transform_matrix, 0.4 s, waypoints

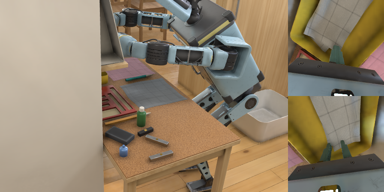R 727 -196 33, 34 1 -94, 92 18 34, 30. L 673 -9 28, 31 -7 -95, -81 -54 -22, 0. Base. Camera 845 1503 796, -25 -83 -50, -96 26 4
right matrix: -0.171 0.924 0.342 0.727 0.984 0.180 0.006 -0.196 -0.056 0.338 -0.940 0.033; gripper: 0.030
left matrix: 0.501 -0.809 0.309 0.673 -0.836 -0.544 -0.068 -0.009 0.223 -0.224 -0.949 0.028; gripper: 0.000
base: 0.000 0.000 0.000

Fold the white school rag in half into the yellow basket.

right matrix: -0.171 0.924 0.342 0.727 0.984 0.180 0.006 -0.197 -0.056 0.338 -0.940 0.030
left matrix: 0.501 -0.808 0.309 0.672 -0.836 -0.544 -0.067 -0.009 0.222 -0.225 -0.949 0.025
